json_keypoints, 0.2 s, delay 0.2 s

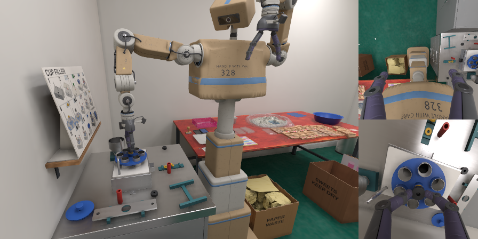R 138 -582 1026, 0 0 -100, 96 27 0, 22, tips 0 -20 146, 0 19 146. L 283 -16 1440, 0 0 -100, 0 -100 0, 126, tips 0 75 146, 0 -74 147. Base. Camera 941 -549 1409, -92 24 -30, 25 97 0
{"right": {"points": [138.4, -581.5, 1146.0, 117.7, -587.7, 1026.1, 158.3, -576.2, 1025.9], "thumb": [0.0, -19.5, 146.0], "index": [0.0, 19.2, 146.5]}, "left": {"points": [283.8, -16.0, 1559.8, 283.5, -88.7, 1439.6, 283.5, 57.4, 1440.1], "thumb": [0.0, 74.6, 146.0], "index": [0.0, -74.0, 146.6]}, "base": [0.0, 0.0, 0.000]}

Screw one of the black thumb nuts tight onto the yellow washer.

{"right": {"points": [138.7, -581.0, 1146.3, 126.7, -573.7, 1026.3, 149.0, -589.1, 1026.2], "thumb": [0.0, -5.8, 141.1], "index": [0.0, 0.1, 139.1]}, "left": {"points": [283.7, -15.8, 1559.8, 283.4, -88.5, 1439.6, 283.4, 57.6, 1440.0]}}
